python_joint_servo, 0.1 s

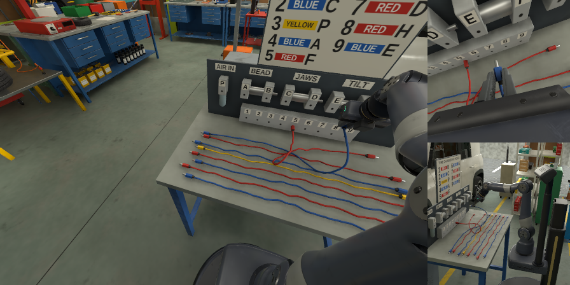R joints 18 13 82 10 52 -19, 549 -129 180, 57 -4 -82, -6 -100 1, 16. Torso joints 325. Base. Camera 17 177 531, 66 20 -73, 29 -96 0
arm.servo_j([0.320, 0.218, 1.437, 0.179, 0.902, -0.333])
arm.gripper.move(0.016)
torso.move(0.325)
base.move(0.000, 0.000, 0.000)

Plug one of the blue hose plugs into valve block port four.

arm.servo_j([0.194, 0.215, 1.488, 0.112, 0.839, -0.198])
arm.gripper.move(0.000)
